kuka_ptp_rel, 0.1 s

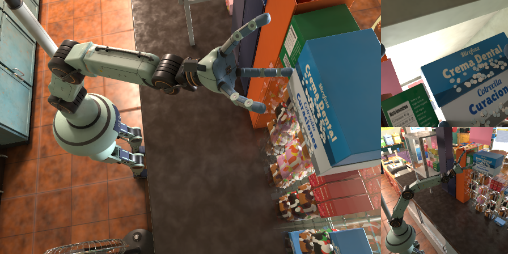R joints 30 24 54 1 -21 152, 660 -364 1698, 76 -42 49, 13 -65 -75, 142, tips 0 -83 146, 72 42 146, -73 41 146. Torso joints 321. Camera 516 -620 2121, -3 37 -93, 98 -15 -10

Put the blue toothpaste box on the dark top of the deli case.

PTP_REL {A1 0.25, A2 0.03, A3 -0.25, A4 0.06, A5 0.40, A6 0.04}
